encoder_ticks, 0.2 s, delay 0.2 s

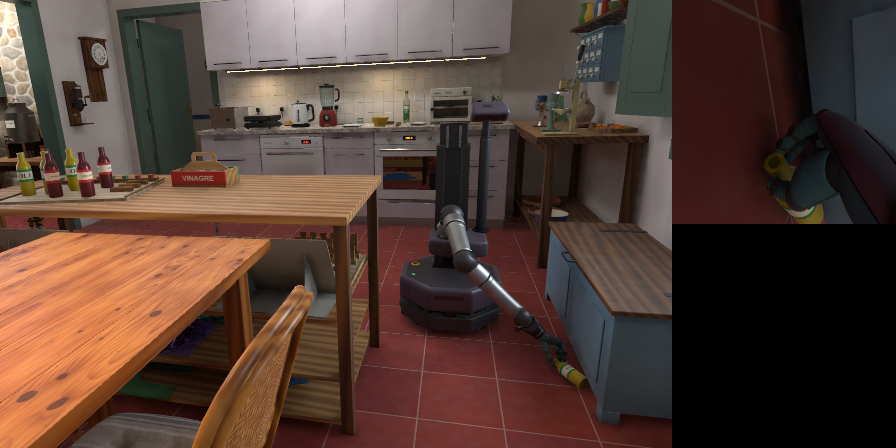R joints -11 110 50 65 -36 -4 -104, 444 461 28, 50 26 -83, -46 89 0, 18, tips 15 27 124, 24 59 125, 7 61 125, -10 40 62, -21 40 56. Torso joints 157. Base. Camera 2375 -27 1190, -93 -23 -27, -23 97 -4
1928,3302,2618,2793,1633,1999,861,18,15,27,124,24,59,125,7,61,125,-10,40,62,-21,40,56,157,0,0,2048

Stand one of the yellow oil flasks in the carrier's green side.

1997,3328,2671,2805,1625,2087,743,2,16,44,119,22,49,122,6,52,122,-10,40,58,-21,40,52,156,0,0,2048
